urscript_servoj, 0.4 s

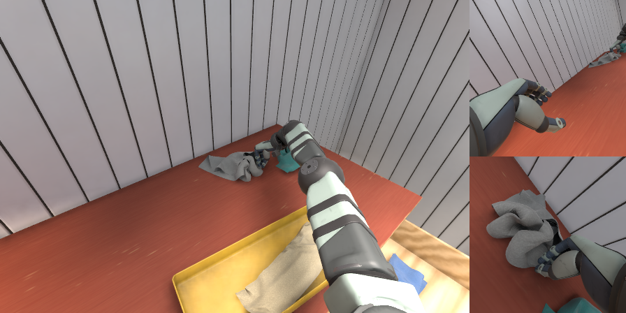R joints 96 47 42 20 22 -54 -79, 602 -558 863, 0 7 -100, 99 16 1, 2, tips 13 28 106, 18 42 105, 4 44 105, -11 41 102. L joints 114 93 77 125 30 -16 -62, 450 239 1003, 17 -60 -78, -84 32 -43, 47, tips 12 -9 105, 18 -69 105, 3 -69 105, -11 -69 102. Torso joints 651. Base. Head -38 36. Camera 121 -53 1400, 64 -50 -59, -62 -79 0
servoj([1.6769, 0.8140, 0.7358, 0.3459, 0.3809, -0.9470, -1.3770]) # right
rq_move(248) # right
set_thumb([0.013, 0.028, 0.106]) # right
set_index([0.018, 0.042, 0.105]) # right
set_middle([0.004, 0.044, 0.105]) # right
set_ring([-0.011, 0.041, 0.102]) # right
servoj([1.9820, 1.6232, 1.3439, 2.1762, 0.5314, -0.2713, -1.0833]) # left
rq_move(107) # left
set_thumb([0.012, -0.009, 0.105]) # left
set_index([0.018, -0.069, 0.105]) # left
set_middle([0.003, -0.069, 0.105]) # left
set_ring([-0.011, -0.069, 0.102]) # left
set_torso([0.651])
set_base([0.000, 0.000, 0.0000])
set_head([-0.6640, 0.6281])

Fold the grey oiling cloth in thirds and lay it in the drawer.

servoj([1.6607, 0.8091, 0.7331, 0.3319, 0.3678, -0.9547, -1.3648]) # right
rq_move(255) # right
set_thumb([0.019, 0.070, 0.080]) # right
set_index([0.015, 0.019, 0.092]) # right
set_middle([0.004, 0.034, 0.099]) # right
set_ring([-0.011, 0.039, 0.102]) # right
servoj([1.9820, 1.6209, 1.3442, 2.1754, 0.5317, -0.2704, -1.0820]) # left
rq_move(106) # left
